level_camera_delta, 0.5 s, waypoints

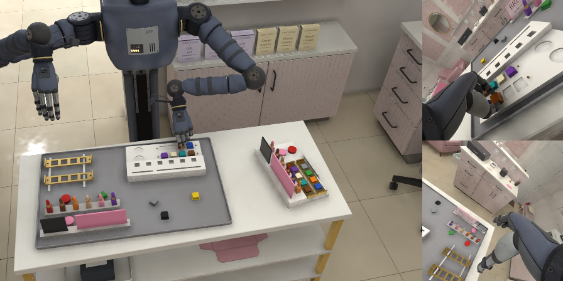R -445 1059 1193, 0 100 0, 22 0 -98, 96, tips 15 -12 123, 21 106 124, 4 106 125, -13 107 122, -28 104 102. L -53 1427 1398, 13 99 -10, -16 12 98, 9, tips 15 -31 124, 15 -64 125, 6 -45 62, -10 -42 56, -22 -42 51. Base. Camera 1468, 3 71 70, 100 -5 0

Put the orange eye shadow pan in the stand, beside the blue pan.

R500500500 L501505499510501514491t501488497i502513496m500500500r500500500l500500500 B500500500
